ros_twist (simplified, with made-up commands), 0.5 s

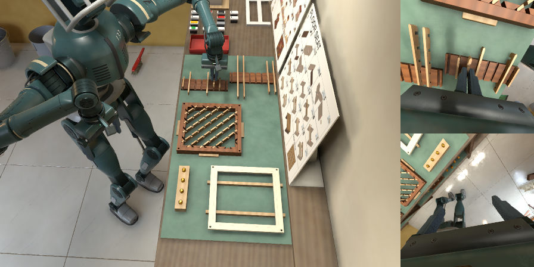R 360 -298 1188, 0 0 -100, 0 -100 0, 110. L 351 350 930, -1 1 -100, -89 -46 1, 5. Base. Camera 972 -673 2057, -35 51 -79, 84 55 -2

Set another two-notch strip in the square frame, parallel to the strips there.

right_twist: {linear: {x: 0.000, y: 0.000, z: 0.000}, angular: {x: 0.00, y: 0.00, z: 0.00}}
right_gripper: {position: 0.110}
left_twist: {linear: {x: 0.149, y: -0.162, z: 0.002}, angular: {x: 0.01, y: -0.01, z: -0.48}}
left_gripper: {position: 0.000}
cmd_vel: {linear: {x: 0.000, y: 0.000}, angular: {z: 0.000}}
